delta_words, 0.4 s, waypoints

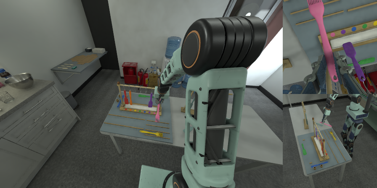R 144 564 524, 6 94 32, -99 0 17, 18. Base. Camera 1599, 0 67 74, 100 0 0

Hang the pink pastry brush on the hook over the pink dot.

R left 11 down 8 away 44 tipaway 6 tipright 1 close 7 B500500500
